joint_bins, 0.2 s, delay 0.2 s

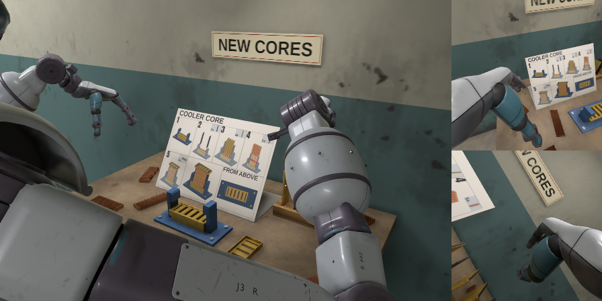R joints 75 47 -32 108 23 -58 12, 889 -309 280, 62 -25 -74, 76 40 51, 35, tips 22 20 153, 22 96 154, 9 54 93. L joints 55 61 -6 119 73 -78 41, 663 334 254, 0 -42 -91, -100 0 0, 119, tips 21 14 152, 30 -130 154, 6 -130 154. Torso joints 415. Base. Camera -35 -603 612, 76 53 -38, 57 -82 -1

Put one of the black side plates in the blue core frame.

133 122 132 121 140 110 140 75 128 128 128 128 128 128 128 128 128 128 128 128 128 128 128 128 255 128 128 128 128 128 128 128 128 128 128 128 128 128
